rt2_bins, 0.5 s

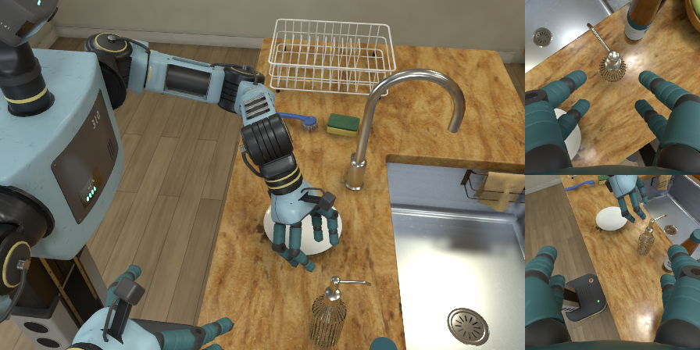R 338 -282 431, 27 77 -58, 92 -38 -8, 112, tips 19 -66 131, 19 66 131, -19 66 131, -19 -66 131. L 510 -58 270, 41 -29 -87, -57 -82 0, 54, tips 19 35 131, 19 -35 131, -19 -35 131, -19 35 131. Camera 476 -524 925, -8 70 -71, 99 12 0

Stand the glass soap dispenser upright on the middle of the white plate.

0 128 128 128 128 128 128 0 128 128 128 128 128 128 128 128 128 128 128 128 128 128 127 128 128 129 132 128 128 128 128 128 128 128 128 128 128 128 128
